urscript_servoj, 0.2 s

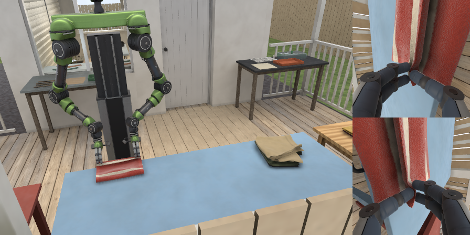R joints -50 -34 97 -14 -53 57, 290 -139 852, 82 1 -58, 58 1 82, 0, tips 0 -4 141, 12 10 146, -12 10 145. L joints -60 -31 95 -15 -58 68, 286 109 852, 82 1 -58, -58 0 -82, 0, tips 0 6 141, 12 -10 146, -12 -9 146. Torso joints 820. Base. Camera 1740 79 1857, -87 19 -45, 23 97 -4
servoj([-0.8686, -0.5981, 1.6856, -0.2404, -0.9326, 0.9880]) # right
rq_move(255) # right
set_thumb([0.000, -0.004, 0.141]) # right
set_index([0.012, 0.010, 0.146]) # right
set_middle([-0.012, 0.010, 0.145]) # right
servoj([-1.0555, -0.5427, 1.6622, -0.2699, -1.0106, 1.1944]) # left
rq_move(255) # left
set_thumb([0.000, 0.006, 0.141]) # left
set_index([0.012, -0.010, 0.146]) # left
set_middle([-0.012, -0.009, 0.146]) # left
set_torso([0.820])
set_base([0.000, 0.000, 0.0000])

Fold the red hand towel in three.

servoj([-0.9259, -0.5892, 1.6381, -0.2805, -0.8985, 1.0760]) # right
set_thumb([0.000, 0.011, 0.133]) # right
set_index([0.012, -0.007, 0.137]) # right
set_middle([-0.012, -0.006, 0.137]) # right
servoj([-1.1090, -0.5334, 1.6164, -0.3034, -0.9818, 1.2725]) # left
set_thumb([0.000, -0.010, 0.133]) # left
set_index([0.012, 0.008, 0.137]) # left
set_middle([-0.012, 0.007, 0.138]) # left
